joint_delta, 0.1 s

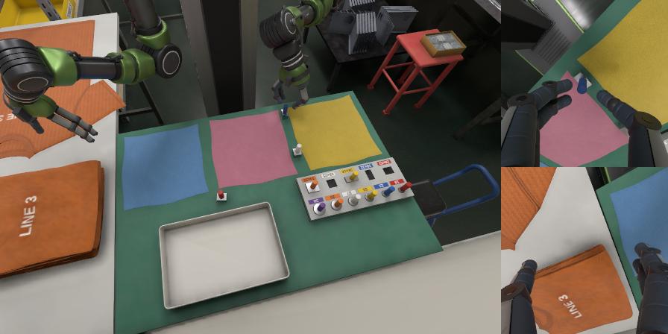R joints 46 -7 134 -36 -104 -132, 257 -498 149, 0 0 -100, 34 94 0, 126, tips 0 -75 146, 12 74 147, -12 74 147. L joints -47 -35 141 -40 -102 -101, 233 154 78, -2 -1 -100, 74 67 -3, 33, tips 0 25 145, 12 -24 146, -12 -24 146. Torso joints 630. Base. Camera 758 -100 707, -45 11 -89, 23 97 0

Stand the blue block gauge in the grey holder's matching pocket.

L496492468507527529501t500500500i500500500m500499500 B500500500
